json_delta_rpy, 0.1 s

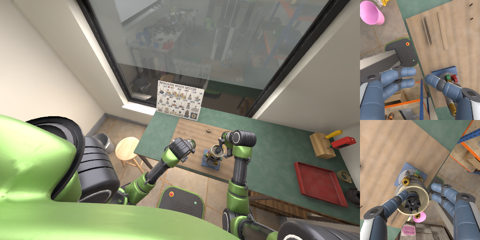R 437 -160 230, -13 -10 -99, -79 -59 16, 46, tips 0 -32 146, 12 31 147, -12 31 147. L 347 54 218, -3 1 -100, 92 -39 -3, 17, tips 0 18 129, 12 -16 130, -12 -16 130. Base. Camera 101 21 947, 54 17 -82, 29 -96 0

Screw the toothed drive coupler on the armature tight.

{"right": {"position": {"x": 2.7, "y": 11.1, "z": -0.9}, "rotation": {"roll": 0.6, "pitch": -0.3, "yaw": 6.5}, "grip": 0.28, "thumb": {"thumb_x": 0.0, "thumb_y": 4.9, "thumb_z": -2.0}, "index": {"index_x": 0.0, "index_y": -4.0, "index_z": -1.0}, "middle": {"middle_x": 0.0, "middle_y": -4.0, "middle_z": -1.0}}}
